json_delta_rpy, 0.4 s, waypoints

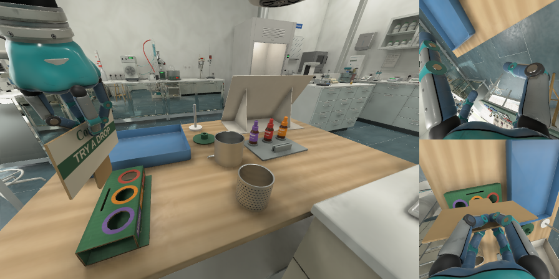R 448 59 202, 26 1 -97, 51 -85 13, 1, tips 0 -6 122, 6 0 123, 0 8 122, -9 0 122. L 438 346 195, 61 -12 -78, -78 -21 -58, 66, tips 0 40 120, 96 0 109, 0 -40 120, -95 0 110. Base. Head -24 27. Camera 160 -37 293, 81 -36 -45, -41 -91 0

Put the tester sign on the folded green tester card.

{"right": {"position": {"x": -0.3, "y": 12.3, "z": -31.0}, "rotation": {"roll": -1.8, "pitch": -0.6, "yaw": 6.3}, "grip": 0.00, "thumb": {"thumb_x": 1.0, "thumb_y": 20.9, "thumb_z": -15.8}, "index": {"index_x": -27.0, "index_y": -2.0, "index_z": -22.0}, "middle": {"middle_x": 3.0, "middle_y": -28.0, "middle_z": -23.0}, "ring": {"ring_x": 26.0, "ring_y": -2.0, "ring_z": -21.0}}, "left": {"position": {"x": 0.0, "y": -0.3, "z": 0.1}, "thumb": {"thumb_x": 0.0, "thumb_y": -0.5, "thumb_z": -0.4}, "index": {"index_x": -0.1, "index_y": 0.0, "index_z": 0.1}, "middle": {"middle_x": 0.0, "middle_y": -0.1, "middle_z": 0.3}, "ring": {"ring_x": -1.9, "ring_y": 0.0, "ring_z": -2.1}}, "base": {"forward": 0.1, "left": 0.0, "turn_left": 0.0}}
